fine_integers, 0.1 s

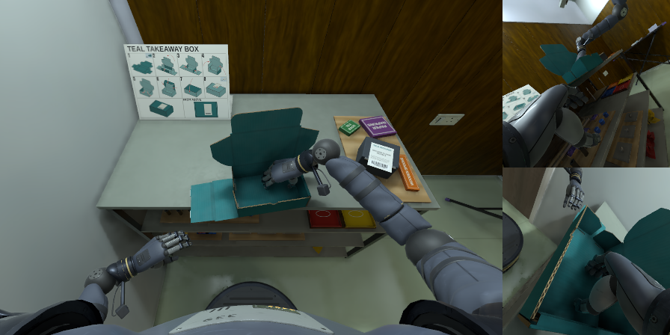R 491 -98 817, 13 1 -99, -4 100 1, 61, tips 14 9 124, 19 87 125, 4 84 125, -13 85 122, -27 87 109. L 299 235 717, 36 -57 -74, -40 62 -67, 70, tips 15 -4 124, 21 -89 125, 4 -89 125, -12 -90 122, -27 -92 108. Base. Head 0 54. Camera 120 1 1438, 59 0 -81, 0 -100 0
49079,-9782,81722,-529,30080,154,6104,1440,915,12384,1934,8671,12478,391,8366,12510,-1261,8475,12156,-2710,8676,10914,29869,23536,71735,-7835,26425,-10218,7000,1515,-428,12413,2113,-8945,12486,403,-8911,12507,-1246,-8989,12166,-2747,-9181,10831,0,0,0,0,9430

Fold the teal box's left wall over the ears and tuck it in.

48976,-10054,80579,-609,30173,27,5827,1479,1133,12435,2066,8347,12587,394,8314,12516,-1257,8524,12160,-2701,8708,10870,29990,23535,71681,-7873,26466,-10170,7036,1528,-371,12408,2118,-8943,12484,406,-8928,12509,-1242,-9007,12166,-2750,-9202,10844,-2,1,-4,-2,9429
